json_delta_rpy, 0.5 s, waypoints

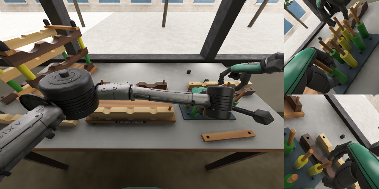R 565 -408 873, 0 0 -100, 90 43 0, 43, tips 15 17 124, 24 76 125, 6 76 125, -10 41 66, -22 39 59. L 465 -246 837, 16 -7 -98, -88 44 -18, 20, tips 15 -30 124, 23 -65 125, 6 -65 125, -9 -40 59, -21 -40 53. Base. Head 0 30. Camera 202 -1 1183, 70 0 -71, 0 -100 0

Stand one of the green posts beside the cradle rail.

{"right": {"position": {"x": -0.1, "y": 0.0, "z": 0.1}, "thumb": {"thumb_x": 0.0, "thumb_y": -0.2, "thumb_z": -0.8}, "middle": {"middle_x": -0.1, "middle_y": -0.1, "middle_z": 0.0}, "ring": {"ring_x": 0.0, "ring_y": 0.0, "ring_z": 0.1}, "little": {"little_x": 0.2, "little_y": 0.0, "little_z": 0.0}}, "left": {"position": {"x": 12.6, "y": 36.1, "z": 85.3}, "rotation": {"roll": 0.1, "pitch": 0.0, "yaw": 0.0}, "grip": 0.05, "thumb": {"thumb_x": 1.2, "thumb_y": -13.6, "thumb_z": -4.0}, "index": {"index_x": -0.8, "index_y": 5.5, "index_z": -1.6}, "middle": {"middle_x": -0.2, "middle_y": 5.9, "middle_z": -2.2}, "ring": {"ring_x": -1.0, "ring_y": -1.6, "ring_z": -2.0}, "little": {"little_x": 0.0, "little_y": -1.2, "little_z": -1.7}}, "base": {"forward": 0.0, "left": -0.1, "turn_left": 0.0}, "head": {"pan": -0.1, "tilt": 0.0}}
